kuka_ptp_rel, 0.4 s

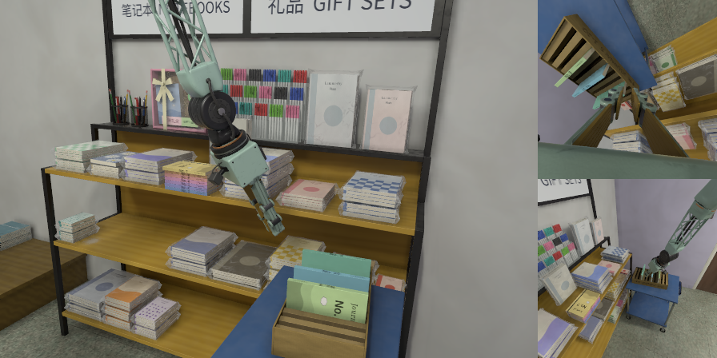R joints -8 41 118 -5 -9 3, 855 118 225, 49 8 -87, -18 98 -1, 21. Torso joints 153. Base. Camera 542 -752 590, 31 91 -26, 95 -31 4

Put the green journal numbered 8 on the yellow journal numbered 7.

PTP_REL {A1 5.76, A2 3.82, A3 -14.05, A4 2.12, A5 23.57, A6 13.28}
